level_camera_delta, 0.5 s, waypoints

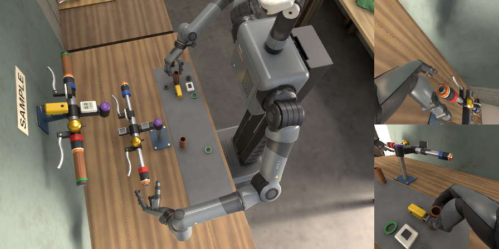R -19 1274 868, 21 87 -46, -91 0 -41, 26, tips 17 25 124, 25 67 125, 6 67 124, -13 40 67. L -125 1193 239, -28 2 96, 73 -64 22, 96, tips 17 13 122, 29 -103 125, 6 -107 125, -13 -40 66. Base. Camera 2210, 3 91 41, 100 -3 0

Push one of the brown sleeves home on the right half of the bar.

R499491502499501499484t502519495i499491498m500490497r500500494 L511521511489504501474t500482501i499512500m500515500r500500500 B500500500
